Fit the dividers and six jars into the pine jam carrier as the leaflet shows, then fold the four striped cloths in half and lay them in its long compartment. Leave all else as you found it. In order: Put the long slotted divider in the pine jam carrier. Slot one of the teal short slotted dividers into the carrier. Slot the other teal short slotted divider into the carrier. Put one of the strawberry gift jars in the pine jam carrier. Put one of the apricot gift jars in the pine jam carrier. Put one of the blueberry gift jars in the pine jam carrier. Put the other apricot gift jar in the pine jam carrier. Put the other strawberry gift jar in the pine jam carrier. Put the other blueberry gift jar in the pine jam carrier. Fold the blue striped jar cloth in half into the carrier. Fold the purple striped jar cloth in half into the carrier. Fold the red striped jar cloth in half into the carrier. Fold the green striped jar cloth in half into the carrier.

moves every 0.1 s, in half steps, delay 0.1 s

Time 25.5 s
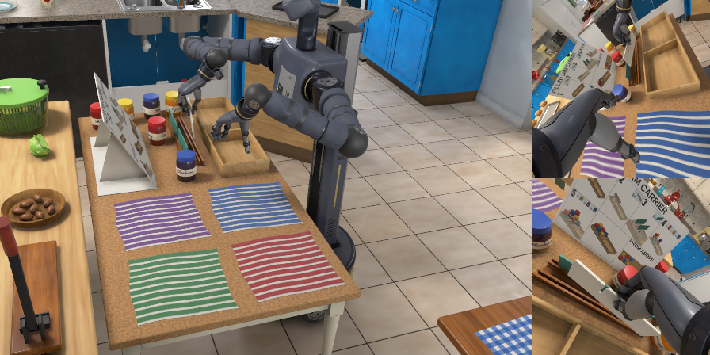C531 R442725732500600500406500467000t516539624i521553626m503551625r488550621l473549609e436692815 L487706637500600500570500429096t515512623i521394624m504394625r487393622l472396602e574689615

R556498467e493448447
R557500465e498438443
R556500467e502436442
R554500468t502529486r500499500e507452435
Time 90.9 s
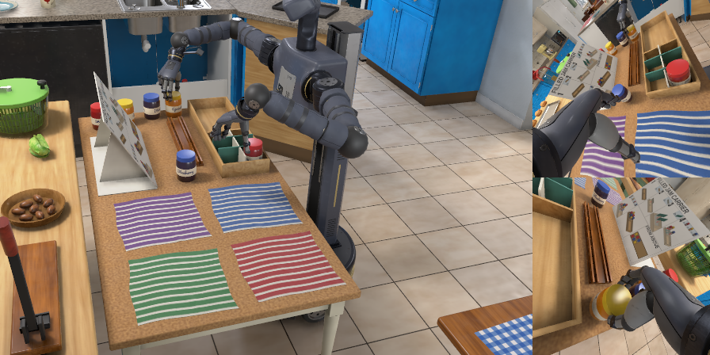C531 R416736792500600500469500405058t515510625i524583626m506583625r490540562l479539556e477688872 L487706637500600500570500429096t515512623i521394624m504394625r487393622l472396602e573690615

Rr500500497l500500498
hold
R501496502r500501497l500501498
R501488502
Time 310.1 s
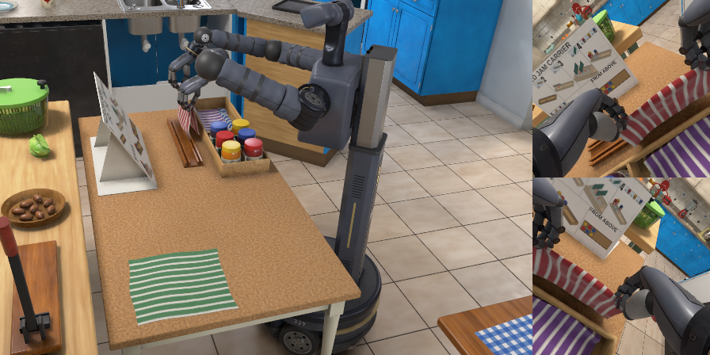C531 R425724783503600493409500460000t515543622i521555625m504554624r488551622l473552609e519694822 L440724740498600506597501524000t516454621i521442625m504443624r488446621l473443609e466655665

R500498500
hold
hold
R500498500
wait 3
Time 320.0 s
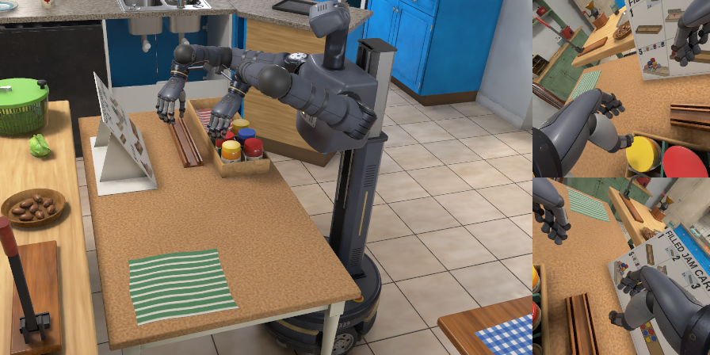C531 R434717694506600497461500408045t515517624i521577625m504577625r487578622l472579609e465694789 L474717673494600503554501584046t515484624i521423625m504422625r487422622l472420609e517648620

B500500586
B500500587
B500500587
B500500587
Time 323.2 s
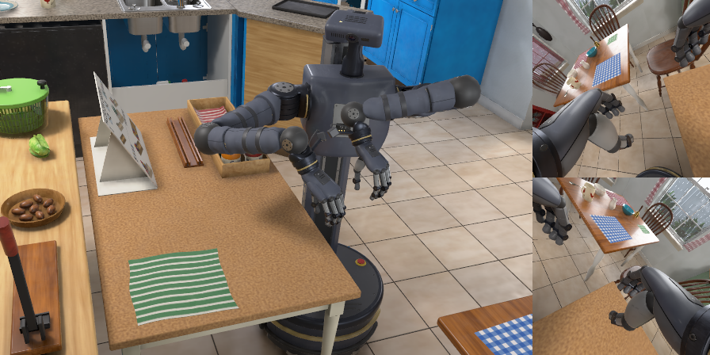C531 R553716558505600505578499437045t515517624i521577625m504577625r487578622l472579609e470693613 L584716590495600495434501575046t515484624i521423625m504422625r487422622l472420609e647648616

R500500500 B553500500
B544500500
B531500500
B515500499
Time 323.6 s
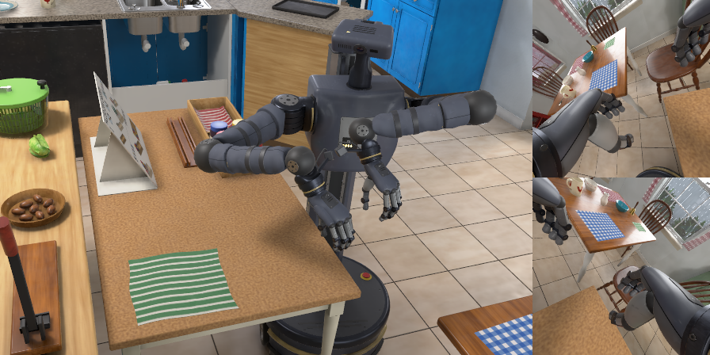C531 R556717534505600506578500437045t515517624i521577625m504577625r487578622l472579609e473694591 L587717566495600496434500575046t515484624i521423625m504422625r487422622l472420609e650648594

B503500496
B499500489
L500496506 B499500479
R497502497 L499500498500502500500 B500500468
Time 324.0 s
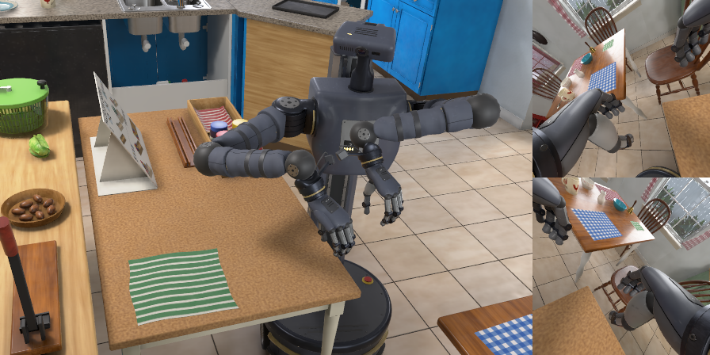C531 R555717532505600505577500436045t515517624i521577625m504577625r487578622l472579609e472694589 L586717564495600495435501576046t515484624i521423625m504422625r487422622l472420609e649648589

B500500459
R496500501 L497500500 B500500451
B500500444
R500498503500502500500 B500500438
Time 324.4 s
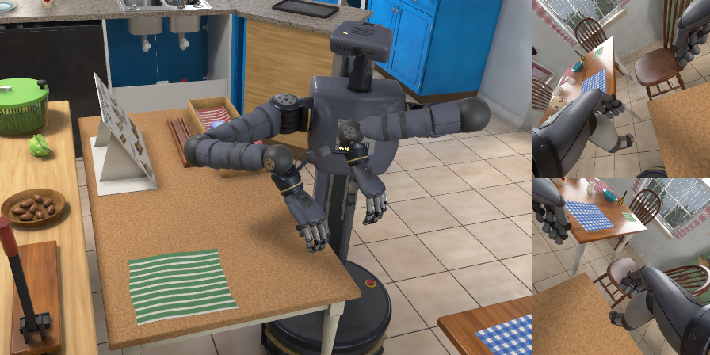C531 R538717535505600505569500428045t515517624i521577625m504577625r487578622l472579609e463694602 L573717563495600496445500584046t515484624i521423625m504422625r487422622l472420609e639648582

R500500500 B500500432
B500500427
L498500501 B500500422
R498498501 B500500420
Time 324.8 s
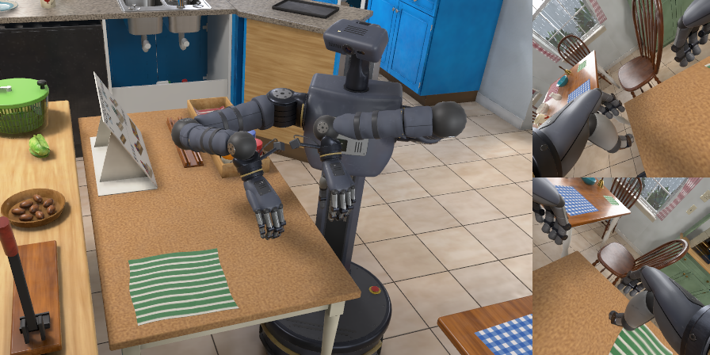C531 R512717547506600504552500415045t515517624i521577625m504577625r487578622l472579609e451693627 L552717567494600497463500593046t515484624i521423625m504422625r487422622l472420609e620648572

B500500418
B500500418
R501500502 B500500419
B500500421
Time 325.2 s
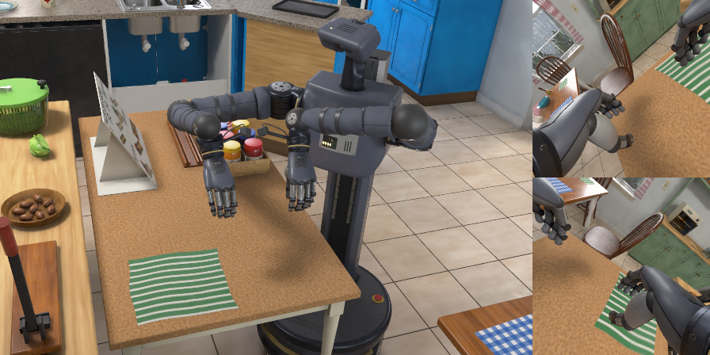C531 R483717568507600502530500405045t515517624i521577625m504577625r487578622l472579609e444693660 L527717578494600499487500599046t515484624i521423625m504422625r487422622l472420609e594648566

B500500424
B500500428
B500500434
B500500440
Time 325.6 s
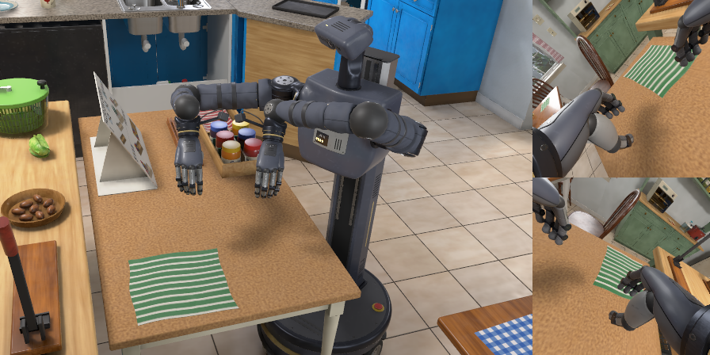C531 R462717593507600500508500400045t515517624i521577625m504577625r487578622l472579609e445694692 L506717593493600500510501600046t515484624i521423625m504422625r487422622l472420609e569648566

B500500447
R502500499 B500500455
B500500464
R502500496 B500500473
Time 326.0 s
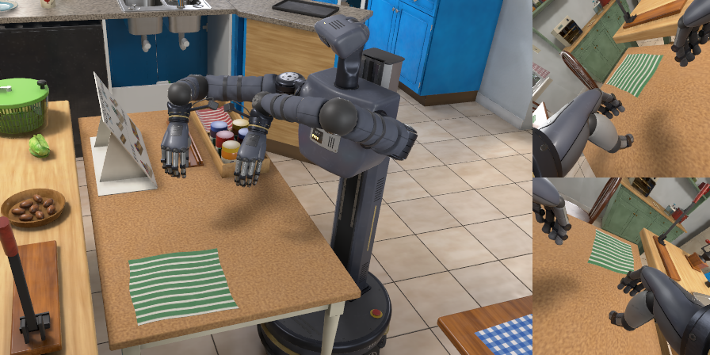C531 R450717614507600499491500400045t515517624i521577625m504577625r487578622l472579609e450694714 L494717606494600501526501597046t515484624i521423625m504422625r487422622l472420609e552648569

L503500497 B500500482
R502498496 B500500492
hold
hold
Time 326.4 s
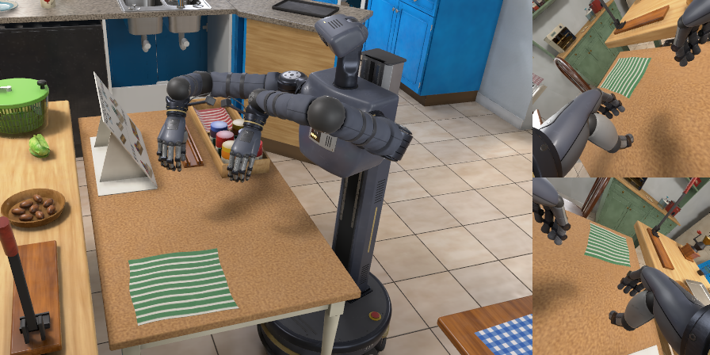C531 R447717621507600499485500401045t515517624i521577625m504577625r487578622l472579609e452694721 L491717611494600501531501595046t515484624i521423625m504422625r487422622l472420609e546648571

hold
hold
R500500497500502500500 L499500493500502500500
R502502490500504500500 L498502483500504500500
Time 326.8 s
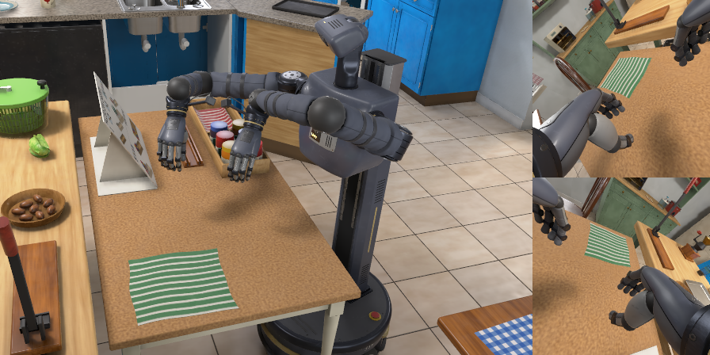C531 R447717621507600499486500401045t515517624i521577625m504577625r487578622l472579609e452693721 L491717611494600502531501595046t515484624i521423625m504422625r487422622l472420609e546648571

R504504480500508500500 L496504469500510500500
R503506470500514500500 L495506451500514500500
R505508461500518500500 L492508433500520500500
R507510454500522500500 L488510420500524500500
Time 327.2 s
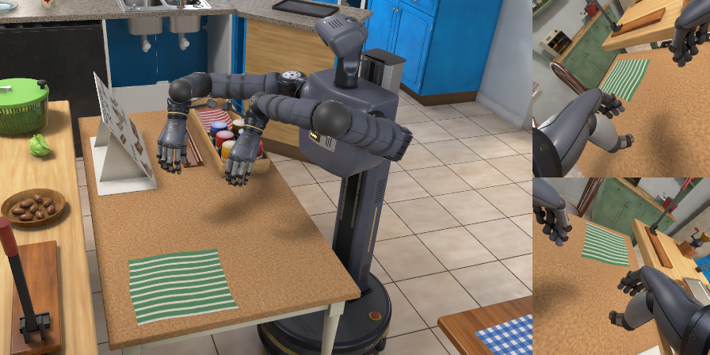C531 R448718617507600498479500402045t515517624i521577625m504577625r487578622l472579609e452694718 L490718605494600502537501593046t515484624i521423625m504422625r487422622l472420609e550650566

R507510451500524503500 L489510414500526500500
R506510449500524503500 L490512413500526500500e560520447
R507510451500524500500 L489510414498526501500e560522453
R507510451500524500500 L487510416498524501500e557524458
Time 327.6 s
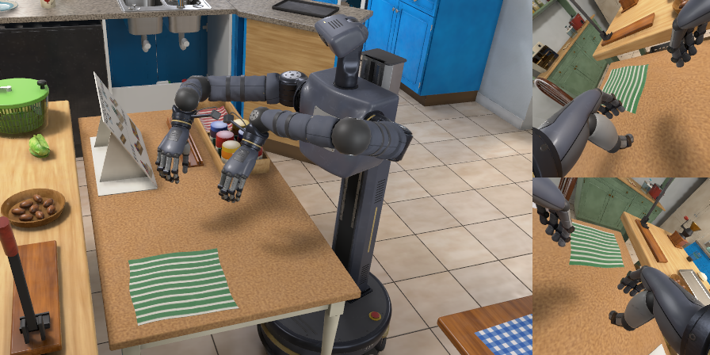C531 R449720607506600497463500407045t515517624i521577625m504577625r487578622l472579609e451693708 L487720587495600503554500584046t515484624i521423625m504422625r487422622l472420609e562654553

R506510449498524501500 L489510414500524500500e555526462
R506510449498524501500 L489510414500526500500e553526467
R507512451500524500500 L489510414500526500500e547528472
R506514452501524502500 L487512416498526501500e543528476
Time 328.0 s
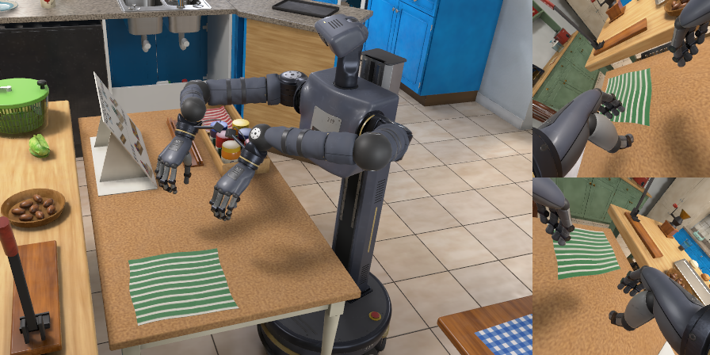C531 R450722596505600496447499415045t515517624i521577625m504577625r487578622l472579609e451693697 L485722568496600504569500572046t515484624i521423625m504422625r487422622l472420609e574660545

R505516451500524503500 L486516417498526501500e535528480
R505520448498522501500 L482520420498526501500e524528485
R503526446498522501500 L477528422498524501500e509530489
R501532446500522503500 L472532426497524503500
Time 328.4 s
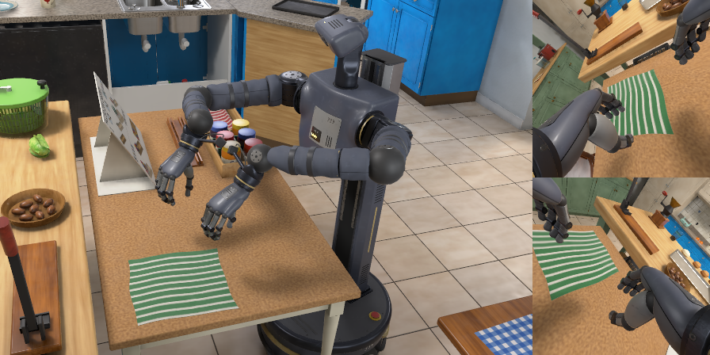C531 R451726585504600495433499426045t515517624i521577625m504577625r487578622l472579609e454693685 L481726550496600504582501558046t515484624i521423625m504422625r487422622l472420609e581666541

R502536445500522503500 L469536429497524503500
R502538445500522503500 L468538430497524503500
R501540443498520504500 L469538431497524503500
R501540443498520504500 L469538431497524503500
